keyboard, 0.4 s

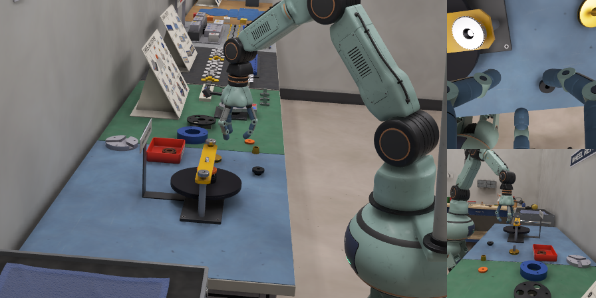R 70 638 1814, -1 100 0, 64 0 77, 53, tips 0 -34 147, 30 17 147, -30 17 147. Base. Camera 1648, 2 36 93, 100 -6 0

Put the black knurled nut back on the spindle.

> d55 f46 w30 q39 x1
